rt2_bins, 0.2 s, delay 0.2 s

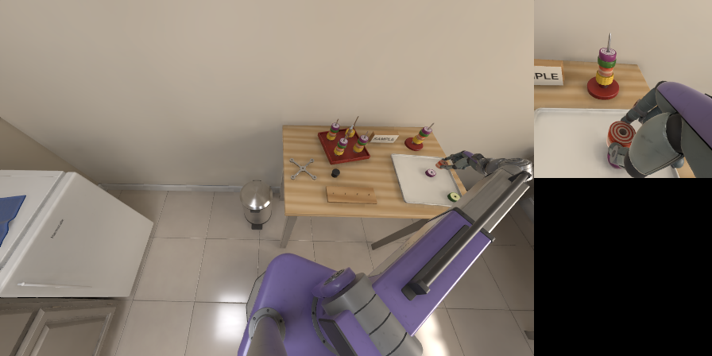R 768 -356 109, 8 43 -90, 98 -18 0, 4, tips 15 37 122, 15 80 123, 7 33 76, -8 30 69, -17 31 61. Base. Camera 20 194 811, 49 19 -85, 36 -93 0

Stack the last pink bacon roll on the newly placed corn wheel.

0 137 162 140 129 129 136 255 128 128 128 128 128 128 128 128 128 128 128 128 128 128 128 128 128 128
